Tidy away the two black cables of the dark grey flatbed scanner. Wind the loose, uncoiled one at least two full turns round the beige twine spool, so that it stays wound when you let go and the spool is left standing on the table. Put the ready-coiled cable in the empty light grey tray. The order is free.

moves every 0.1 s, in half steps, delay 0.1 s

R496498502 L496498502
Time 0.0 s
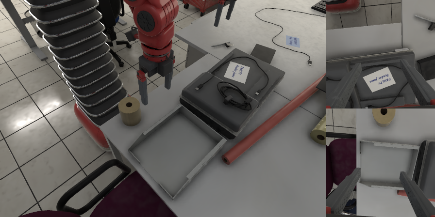C554 R495610342500600500572500569080e453527366 L566616460500600500572500570080e519553472

R496502502 L496502500
R496514502e504524500 L496516500e502520496
R498532502e504542500 L498534500e502538496
R498552502e504560500 L498554502e502556496
R498568502e504572500 L498566502e502566496
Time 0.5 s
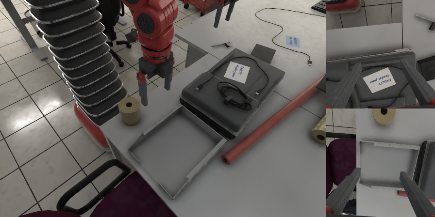C554 R495613342500600500572500569080e453531366 L566619460500600500572500570080e519557472

R498572502e504576500 L496570500e500570496
R498566502e504574500 L496566500e500568496
R496562502e504570500 L496562500e502566496
R496556502e502566500 L496558502e502562496
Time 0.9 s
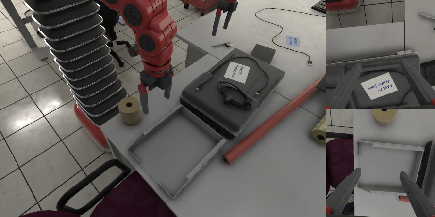C554 R495623342500600500572500570080e453542366 L566630460500600500572500570080e519568472

R496548502e502560500 L496548502e502556496
R498532502e502546500 L496532502e502542496
hold
hold
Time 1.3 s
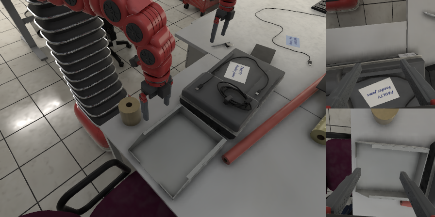C554 R495631342500600500572500570080e453549366 L566637460500600500572500570080e519575472

hold
hold
hold
R501502512504508500460
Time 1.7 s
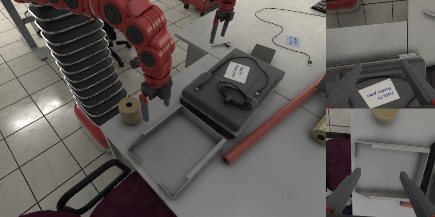C554 R495631342500600500572500570080e453549366 L566637460500600500572500570080e519575472

R504506526508516500460
R511512545514526499460
R516516559520534499466
R520520567524542499500
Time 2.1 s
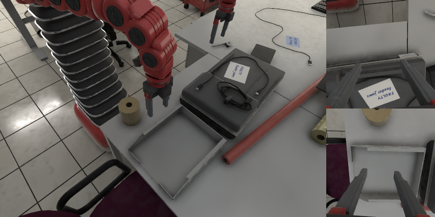C554 R497633347500600506579497561041e454551367 L566637460500600500572500570080e519575472

R524520574526546500500
R528520574526548500500
R532518574526548500500
R534516572526548500500
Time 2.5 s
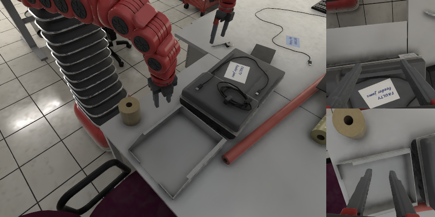C554 R501636358503598519591490539035e456556368 L566638460500600500572500570080e519575472

R536516572526548500500
R538514570526548500500
R540512569526548498500
R546510567526548498500
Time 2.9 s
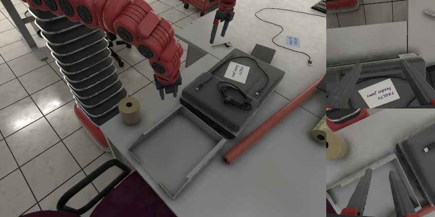C554 R507639369509595531598486513035e458559369 L566638460500600500572500570080e519575472

R546508561526548498500
R551506557526548500500
R551506555526548500500
R553506553526548500500
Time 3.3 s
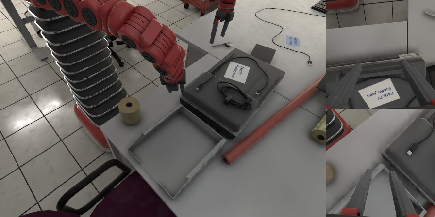C554 R516641378519590540598486486035e460561370 L566638460500600500572500570080e519575472

R553506549526548498500
R555504545526548498500
R558502540526548498500
R558500536526550498500
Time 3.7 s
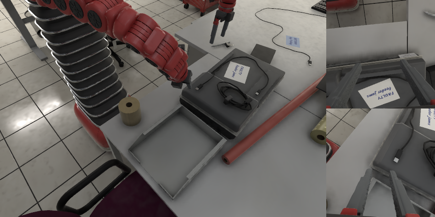C554 R524642385530584546591490460035e462563372 L566638460500600500572500570080e519575472

R558500534526548500500
R554500529524546499500
R549500525522542499500
R539500518518534499500
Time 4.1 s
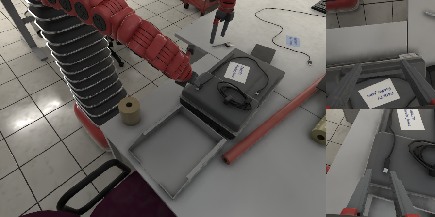C554 R533642390541577548578497438035e464566375 L566638460500600500572500570080e519575472

R529498514512526497500
hold
hold
hold
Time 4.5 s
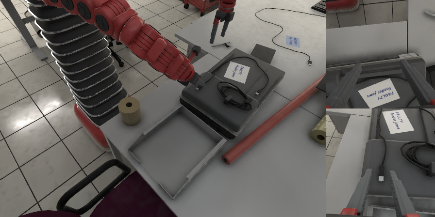C554 R537642391547574547571499430035e464567376 L566638460500600500572500570080e519575472

hold
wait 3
R494494504
hold
hold
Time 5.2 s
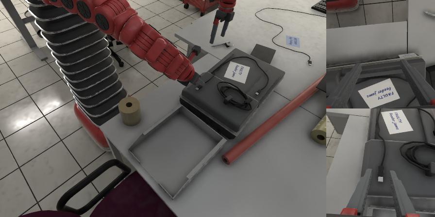C554 R537643391548574547571499429035e464566376 L566638460500600500572500570080e519575472

hold
R496496500
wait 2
R502512504496498496495
R508526506493496492500
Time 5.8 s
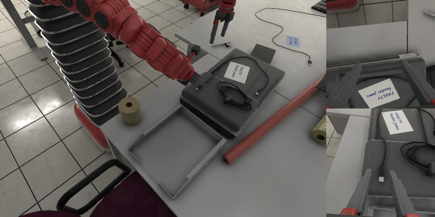C554 R537642391548574547571499429035e464566376 L566638460500600500572500570080e519575472

R511542509491494489500
R513548511489494487500
R511542509
R509536509
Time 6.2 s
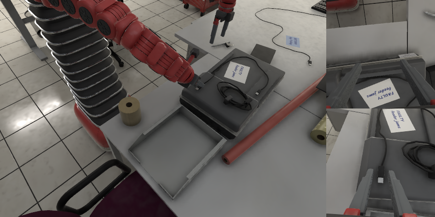C554 R539649392549574545573493432030e464574378 L566638460500600500572500570080e519575472

hold
R500510504
hold
R494502502500500498470
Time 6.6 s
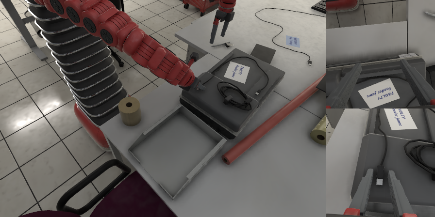C554 R540652393551574544573490432030e464579380 L566638460500600500572500570080e519575472

L498498500
hold
hold
hold
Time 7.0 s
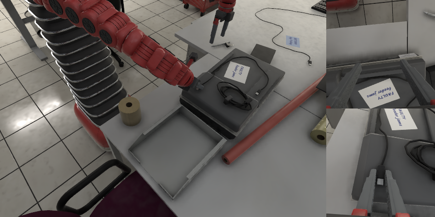C554 R540652393551573545573490432014e463579379 L566637460500600500572500570080e519575472

R498500502
hold
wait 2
R488484499498502502500e495472490
R472470492496504506500
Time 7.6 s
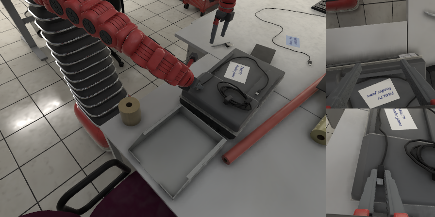C554 R540652393551573545573490432014e463579379 L566638460500600500572500570080e519575472

R447466483491508515500
R424472469484510527500
R408482464480514535500
R400486462475516541500e508392527
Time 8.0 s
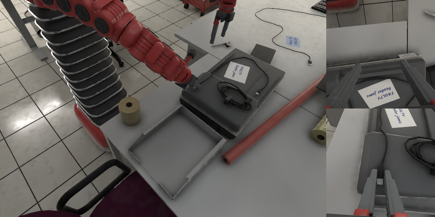C554 R533649390547579539571492430014e462562377 L567638460500600500572500570080e519575472

R398486462475518543500e506410532
R394486457475518545500e496428532 L498498498500500498466
R393486449477516541500e475456516 L499494482498500496500
R387490445482516539500e454482497 L500492462494500494500e500508494
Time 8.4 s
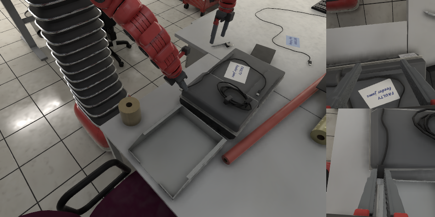C554 R518647384533591524565497424014e461549382 L567638460500600500572500570079e519575472

R384492433486512533500e437500474 L502486430491500489500e503514490
R380498425494510528500e433508454 L506484402485498485500e509520489
R381498417499508522500e432508438 L507478378481498483500e503522476
R379500412501506520500e436508432 L508474362479498481500
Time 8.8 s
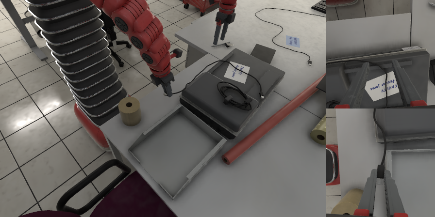C554 R501647374517597515560502420014e451549378 L568636449506600496572499570046e519577470

R383498413503506518500e440506430 L505470354477498479500
R383500415503504516500e446504433 L501466352477498479500
R383502421505504514500e446500437 L495466351477498479500
R382504431507502514500e442502440 L495462353477498477500
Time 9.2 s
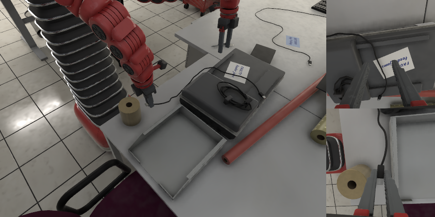C554 R484647360509598516557508418014e441549368 L568632427516598485571499571046e517578462

R383504441509502513500 L493458355475498476500
R385506449509500511500 L487456355475498476500e464500432
R385506453509500509500 L483452355475500476500
R385508455511500509500 L479450358476498474500
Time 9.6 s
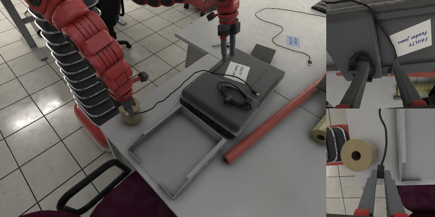C554 R466649351503598520555515418014e432549360 L567626405527593474570500571046e512578452

R388506457511500509500 L474448366477498477500
R392508459511500509500e429522448 L474450374477498477500
R406506464510500507500e425532453 L476456396481500481500
R424504471e428538464 L481464419485500483500
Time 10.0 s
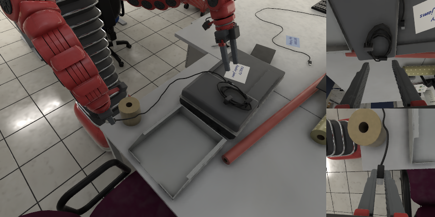C554 R449650344499597526555523419014e422552353 L564619384538585464569500572046e506579442

R447500481504500502500e447530475 L485474449
L492486473
hold
hold
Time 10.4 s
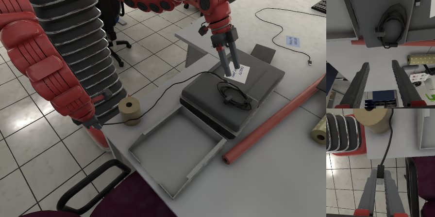C554 R441651340498596528554525420014e415555350 L562615376542581460569500572046e504579439

L498498500498500500500
hold
L498496502
hold
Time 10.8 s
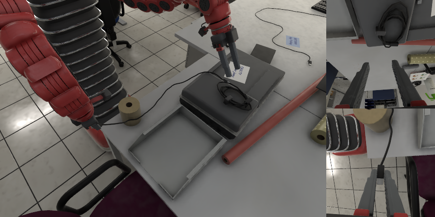C554 R441651340497596528554525420014e414555350 L562616375542581459569500572046e504579439

hold
hold
R504496502 L500496506
hold
hold
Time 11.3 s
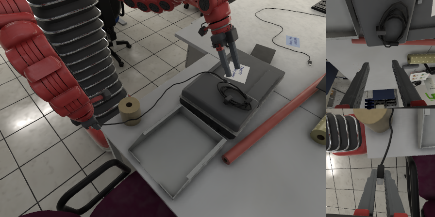C554 R441651340497596528554525420014e415555350 L562615376542581459569500572046e504579439

L500496504
hold
hold
hold
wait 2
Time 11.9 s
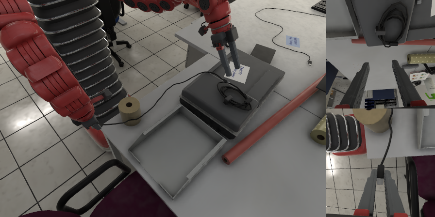C554 R441651340497596528554525420014e415555350 L562615376542581459569500572046e504579440

R500498504 L500500504
R500506504e504514496 L500508502e498510494
R500522504e504528496 L500522502e498524494
R498540502e504546496 L500540502e498542494
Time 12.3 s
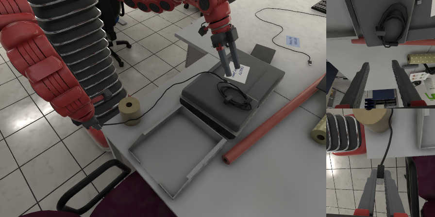C554 R441652340497596528554525420014e415556350 L562616376542581459569500572046e504580440

R498558502e504562494 L498556502e498556496
R498566502e504568494 L498566502e498564498
R500560502e504564496 L498560502e498560498
R500554504e504560498 L500554504e498556496
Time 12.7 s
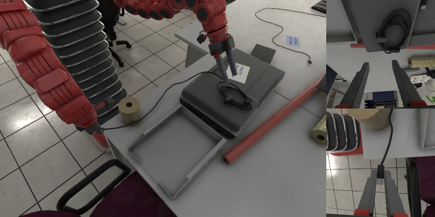C554 R441662340497596529554525420014e415565350 L562626376542581459569500572046e504589440

R500556504e504562498 L500556504e498558496
R498558504e504566498 L500558502e498560494
R500562502e504568496 L500562502e498564494
R500560502e504568496 L500558502e500564494
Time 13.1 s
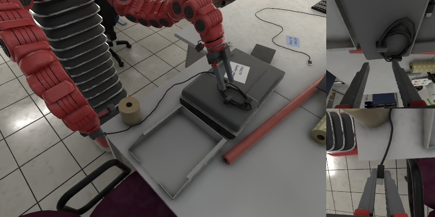C554 R441671340497596528554525420014e415574350 L562635376542581459569500572046e504598440

R500552502e502562498 L500552502e500558494
R500536502e500548498 L500536502e500546494
hold
R498506502
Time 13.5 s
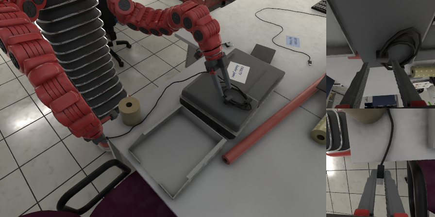C554 R441678340497596528554525420014e415582350 L562642376542581459569500572046e504606439

L498502504
hold
hold
hold
